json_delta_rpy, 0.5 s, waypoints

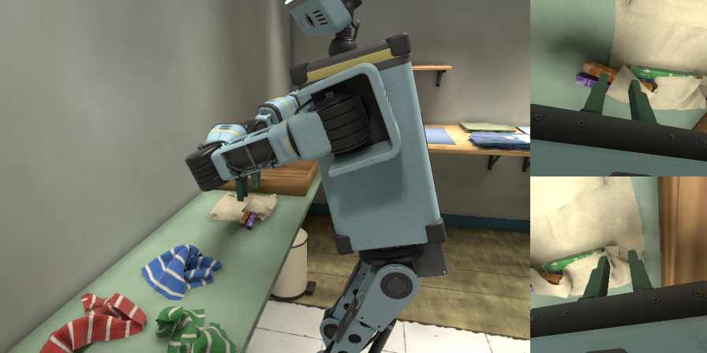R 389 -283 62, -1 10 -100, 0 -100 -10, 27. L 377 -102 88, 0 1 -100, -1 -100 -1, 30. Base. Camera -40 988 548, 28 -90 -32, -96 -28 -3

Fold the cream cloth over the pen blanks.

{"right": {"position": {"x": -1.8, "y": -0.1, "z": -44.3}, "rotation": {"roll": 0.4, "pitch": -0.2, "yaw": 0.0}}, "left": {"position": {"x": -9.9, "y": -16.2, "z": -33.6}, "rotation": {"roll": -0.5, "pitch": -0.1, "yaw": -0.1}}, "base": {"forward": -0.5, "left": -0.3, "turn_left": 0.0}}
